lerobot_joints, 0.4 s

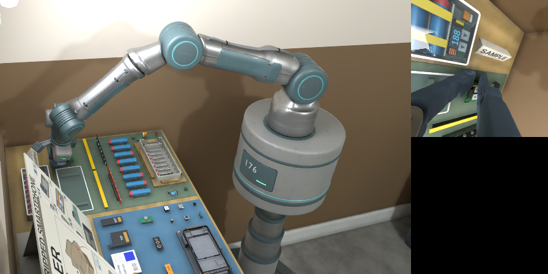R joints 28 69 63 -42 45 -158, 630 -457 24, -7 -50 -86, -33 -80 49, 10. Torso joints 284. Base. Camera 1198 658 958, -63 -55 -55, -71 69 13
{"j1.pos": 28.4, "j2.pos": 69.4, "j3.pos": 62.9, "j4.pos": -42.4, "j5.pos": 44.5, "j6.pos": -157.5, "grip.pos": 11, "t1.pos": 284.2, "forward.pos": 0.0, "left.pos": 0.0, "turn_left.pos": 0.0}

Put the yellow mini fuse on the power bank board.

{"j1.pos": 28.3, "j2.pos": 68.5, "j3.pos": 63.2, "j4.pos": -42.3, "j5.pos": 45.1, "j6.pos": -157.9, "grip.pos": 14, "t1.pos": 284.2, "forward.pos": 0.0, "left.pos": 0.0, "turn_left.pos": 0.0}
